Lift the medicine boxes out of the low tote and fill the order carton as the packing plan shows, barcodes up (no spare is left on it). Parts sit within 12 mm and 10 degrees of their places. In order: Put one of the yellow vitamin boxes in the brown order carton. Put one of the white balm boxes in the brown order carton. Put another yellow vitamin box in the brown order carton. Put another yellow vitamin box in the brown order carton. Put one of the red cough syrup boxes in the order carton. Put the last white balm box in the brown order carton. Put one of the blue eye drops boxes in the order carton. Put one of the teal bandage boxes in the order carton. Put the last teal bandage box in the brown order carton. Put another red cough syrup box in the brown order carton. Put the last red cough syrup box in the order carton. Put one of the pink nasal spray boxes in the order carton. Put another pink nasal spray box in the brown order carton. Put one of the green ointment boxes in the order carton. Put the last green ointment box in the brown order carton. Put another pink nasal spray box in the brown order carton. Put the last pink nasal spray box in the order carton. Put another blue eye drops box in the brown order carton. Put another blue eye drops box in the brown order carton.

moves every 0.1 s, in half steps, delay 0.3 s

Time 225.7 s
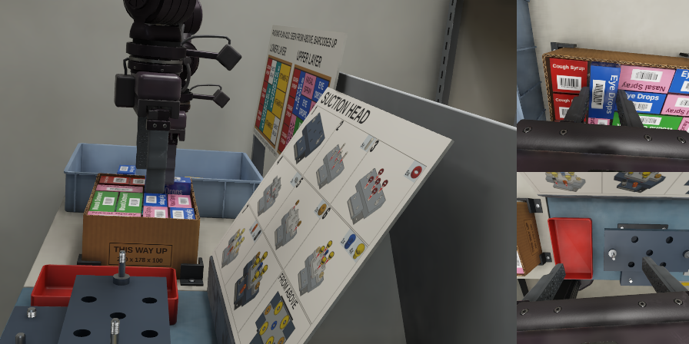C512 R472551450500600500526500403110e425464397 L466577548500600500515500401038e422473597

hold
L499498502500500500515
L498498503500500500508
L496498502
hold
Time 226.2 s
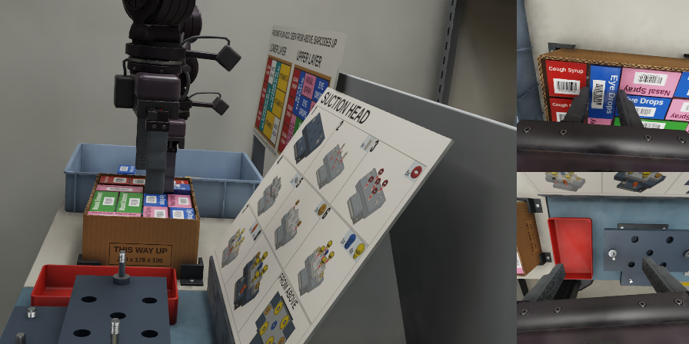C512 R472551450500600500526500403110e425464397 L466578548500600500515500401038e422473596

hold
hold
hold
L499492502
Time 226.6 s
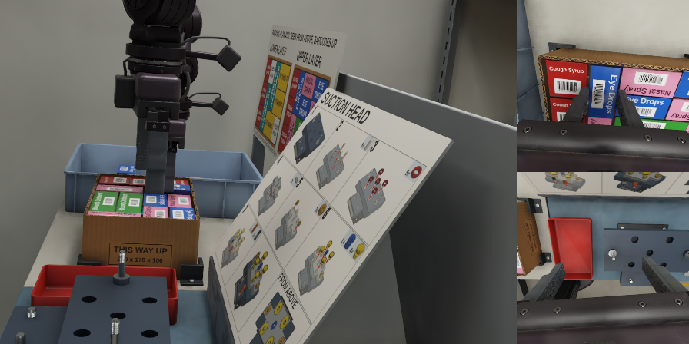C512 R472551450500600500526500403110e425464397 L466578548499600500515500401046e422473596

L497482500501500498540
L497460498501500498540
L496436492500500500540
L495418484500500500540e500456497
L493412475500500500540e500446490
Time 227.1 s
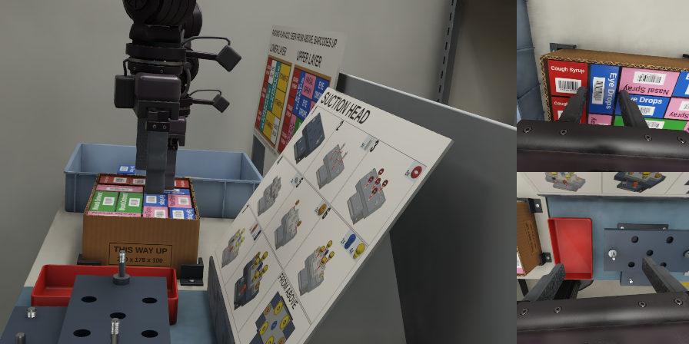C512 R472551450500600500526500403110e425464397 L466576548500600500515500401046e422472597

L492412467500500500540e502434474
L491412461499500502540e500432470
L493416462e497434468
L493424465500500500500e495444469
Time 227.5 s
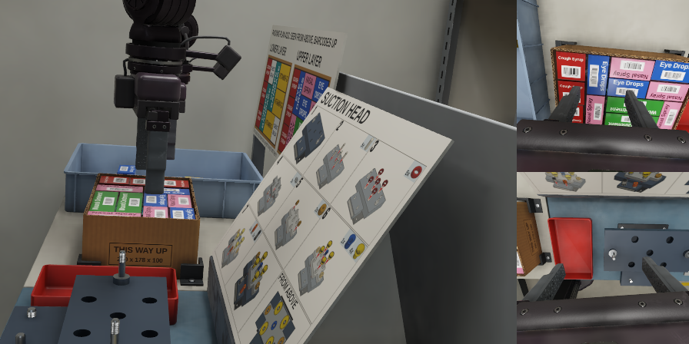C512 R472551450500600500526500403110e425464397 L465557543500600500515500401078e421458596

L492444474e496458472
L495464484e495466476
L496482495e496480485
hold
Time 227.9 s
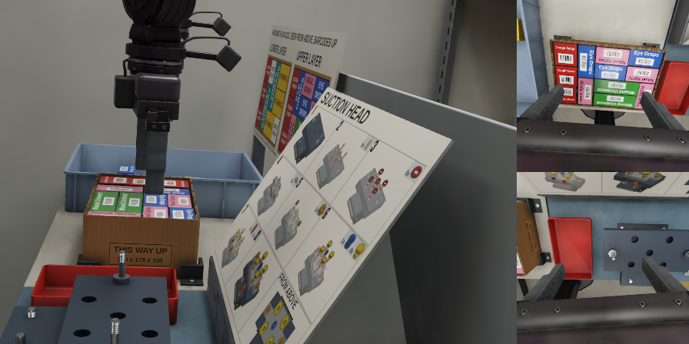C512 R472551450500600500526500403110e425464397 L464541536500600500515500401110e420447591

hold
hold
hold
L497498500
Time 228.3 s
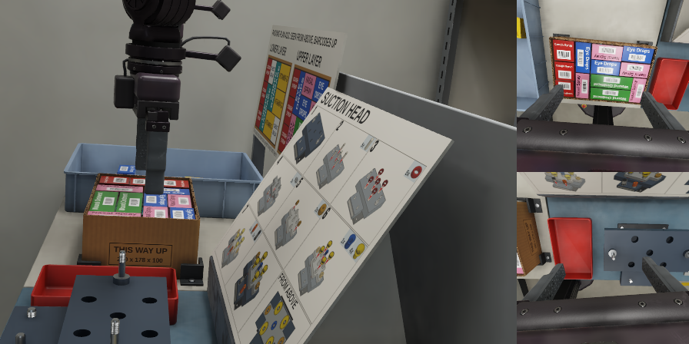C512 R472551450500600500526500403110e425464397 L464536533500600500515500401110e419442588

hold
hold
hold
hold
hold
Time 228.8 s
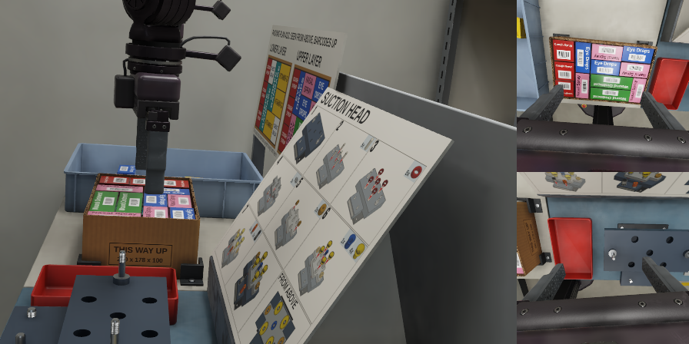C512 R472551450500600500526500403110e425464397 L464536533500600500515500401110e419442588

hold
hold
hold
hold
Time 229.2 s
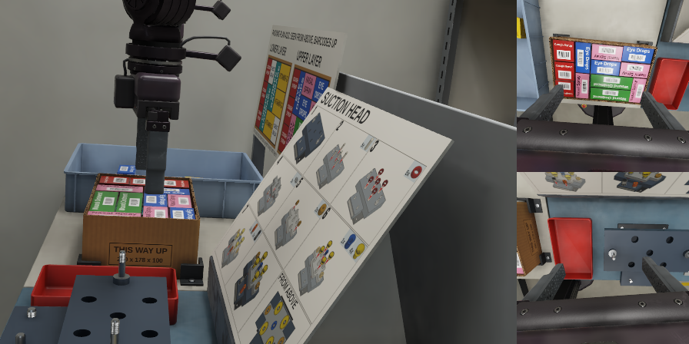C512 R472551450500600500526500403110e425464397 L464536533500600500515500401110e419442588

hold
hold
hold
hold
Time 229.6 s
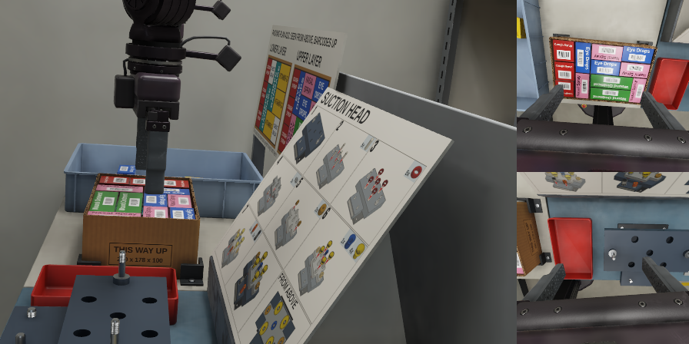C512 R472551450500600500526500403110e425464397 L464536533500600500515500401110e419442588

done
